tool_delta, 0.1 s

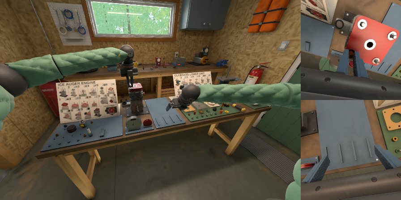R 169 391 561, -14 82 56, 97 0 25, 106. L -141 267 663, 0 100 0, 93 0 36, 12. Base. Camera 517, 0 50 86, 100 0 0

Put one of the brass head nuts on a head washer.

R500500500 L500500501500500554495 B500500500
